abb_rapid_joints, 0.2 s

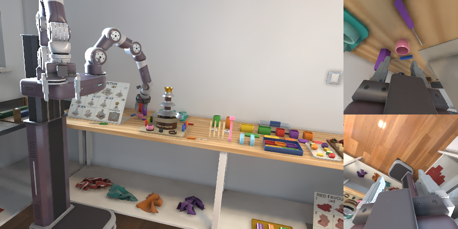R joints 46 -9 43 101 0 46 0, 277 -408 1136, 0 0 -100, -71 -70 0, 94. L joints 54 39 63 59 113 -33 142, 196 571 876, -36 35 -86, -71 -71 1, 59. Torso joints 830. Base. Camera 896 -1207 1337, -24 94 -25, 96 26 6
T_ROB_R: MoveAbsJ [45.6,-9.3,42.5,100.9,0.3,46.0,-0.2], vmax, fine, tool0;
T_ROB_R: g_MoveTo 94.0;
T_ROB_L: MoveAbsJ [54.5,38.6,62.8,58.8,113.5,-33.1,141.5], vmax, fine, tool0;
T_ROB_L: g_MoveTo 58.8;
Set_torso [829.8];
Set_base [0.0,0.0,0.0];

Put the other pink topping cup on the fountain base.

T_ROB_L: MoveAbsJ [54.4,38.7,63.0,58.6,113.2,-33.0,141.9], vmax, fine, tool0;
Set_base [0.0,-0.1,0.0];
